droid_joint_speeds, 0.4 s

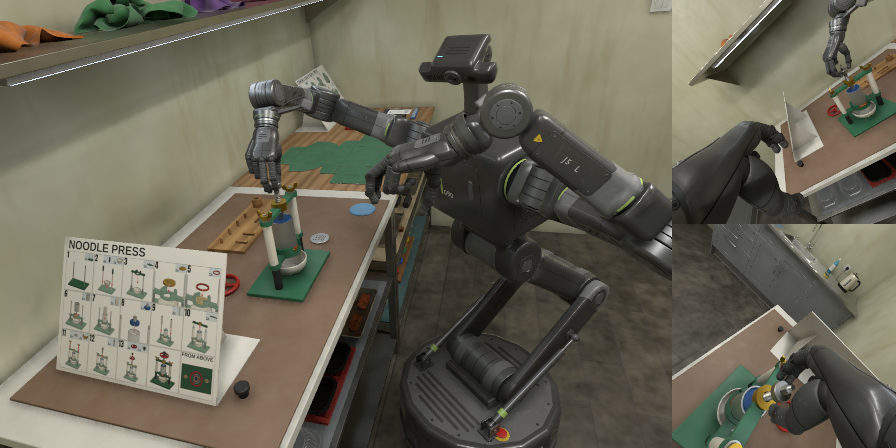R joints 128 54 -94 93 116 -73 -12, 513 -210 285, -1 -1 -100, 59 81 -2, 33, tips 16 23 124, 24 71 125, 6 71 126, -10 40 64, -21 39 58. L joints 127 69 -72 108 111 -73 7, 440 235 384, 22 -20 -95, -71 64 -30, 66, tips 15 -6 124, 24 -87 125, 7 -88 125, -10 -41 66, -21 -39 60. Torso joints 189. Base. Camera 830 822 736, -36 -80 -48, -88 46 -10

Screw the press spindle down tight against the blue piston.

[-0.35, -0.44, 0.33, -0.87, 0.60, -0.94, -1.86, 0.76, 0.000, 0.014, 0.002, 0.000, -0.010, 0.000, 0.000, -0.018, 0.000, 0.002, 0.000, 0.003, 0.000, 0.000, 0.000, 0.00, 0.00, 0.00, 0.00, 0.00, 0.00, 0.00, 0.31, 0.000, 0.000, 0.000, 0.000, 0.000, 0.000, 0.000, 0.000, 0.000, 0.000, 0.000, 0.000, 0.000, 0.000, 0.000, 0.000, 0.000, 0.000, 0.000]
